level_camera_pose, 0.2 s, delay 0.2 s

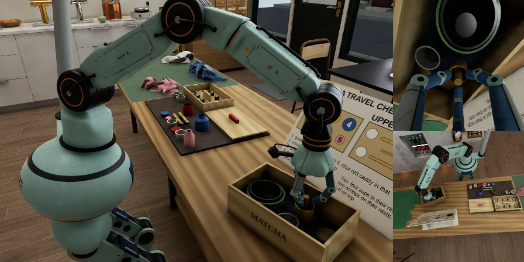R 260 499 575, 0 100 -1, 76 1 65, 31, tips 0 -23 146, 20 12 146, -20 12 147. Base. Camera 583, -1 47 88, 100 2 0
R565625394500600499576501565031t500500500i500500500m500500500 B500500500

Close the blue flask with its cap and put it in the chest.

R565618394500600499576501565033i501501500m499500500
